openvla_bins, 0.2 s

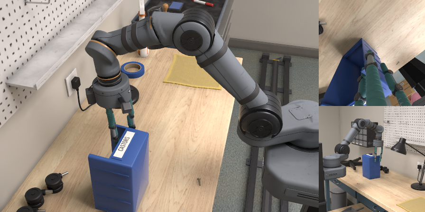R -115 89 1096, 9 80 60, 29 -59 75, 48. Camera 935, 0 -79 -61

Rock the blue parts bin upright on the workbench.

128 130 129 128 128 128 79
